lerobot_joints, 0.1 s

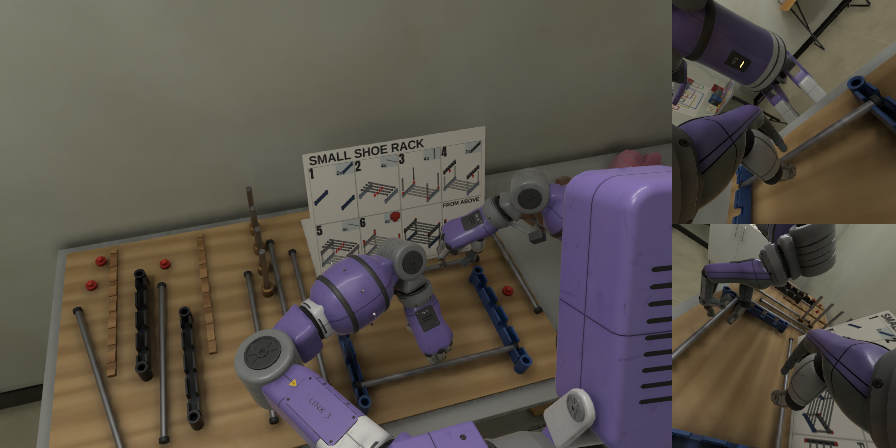R joints 100 41 -66 96 95 -70 -32, 519 -71 135, -1 0 -100, 16 99 0, 16, tips 15 25 124, 15 68 126, 6 43 74, -10 41 66. L joints 98 34 -76 105 112 -92 -106, 369 41 84, 5 -24 -97, 99 14 1, 12, tips 15 -28 125, 15 -66 126, 6 -43 73, -10 -40 65. Torso joints 388. Base. Camera 18 352 982, 60 -19 -77, -26 -96 3
{"right_j1.pos": 100.2, "right_j2.pos": 40.7, "right_j3.pos": -66.2, "right_j4.pos": 95.8, "right_j5.pos": 95.3, "right_j6.pos": -70.4, "right_j7.pos": -31.5, "right_grip.pos": 16, "right_thumb_x.pos": 15.3, "right_thumb_y.pos": 25.2, "right_thumb_z.pos": 124.2, "right_index_x.pos": 15.2, "right_index_y.pos": 68.1, "right_index_z.pos": 125.7, "right_middle_x.pos": 6.3, "right_middle_y.pos": 43.4, "right_middle_z.pos": 74.3, "right_ring_x.pos": -10.0, "right_ring_y.pos": 40.6, "right_ring_z.pos": 66.0, "left_j1.pos": 97.9, "left_j2.pos": 34.4, "left_j3.pos": -75.9, "left_j4.pos": 105.4, "left_j5.pos": 111.7, "left_j6.pos": -91.9, "left_j7.pos": -106.1, "left_grip.pos": 13, "left_thumb_x.pos": 15.1, "left_thumb_y.pos": -27.6, "left_thumb_z.pos": 124.5, "left_index_x.pos": 14.9, "left_index_y.pos": -66.3, "left_index_z.pos": 125.7, "left_middle_x.pos": 6.3, "left_middle_y.pos": -43.3, "left_middle_z.pos": 73.5, "left_ring_x.pos": -10.0, "left_ring_y.pos": -39.8, "left_ring_z.pos": 65.5, "t1.pos": 388.3, "forward.pos": 0.0, "left.pos": 0.0, "turn_left.pos": 0.0}

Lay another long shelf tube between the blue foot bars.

{"right_j1.pos": 104.3, "right_j2.pos": 33.2, "right_j3.pos": -67.1, "right_j4.pos": 87.7, "right_j5.pos": 91.4, "right_j6.pos": -69.8, "right_j7.pos": -25.0, "right_grip.pos": 16, "right_thumb_x.pos": 15.6, "right_thumb_y.pos": 25.5, "right_thumb_z.pos": 124.3, "right_index_x.pos": 15.5, "right_index_y.pos": 67.5, "right_index_z.pos": 125.6, "right_middle_x.pos": 6.1, "right_middle_y.pos": 44.0, "right_middle_z.pos": 74.5, "right_ring_x.pos": -10.0, "right_ring_y.pos": 40.6, "right_ring_z.pos": 66.1, "left_j1.pos": 100.1, "left_j2.pos": 42.3, "left_j3.pos": -73.9, "left_j4.pos": 104.6, "left_j5.pos": 113.4, "left_j6.pos": -89.1, "left_j7.pos": -101.4, "left_grip.pos": 13, "left_thumb_x.pos": 14.9, "left_thumb_y.pos": -27.8, "left_thumb_z.pos": 124.5, "left_index_x.pos": 14.9, "left_index_y.pos": -65.3, "left_index_z.pos": 125.6, "left_middle_x.pos": 6.2, "left_middle_y.pos": -43.3, "left_middle_z.pos": 73.6, "left_ring_x.pos": -10.0, "left_ring_y.pos": -39.8, "left_ring_z.pos": 65.6, "t1.pos": 390.5, "forward.pos": 0.0, "left.pos": 0.0, "turn_left.pos": 0.0}
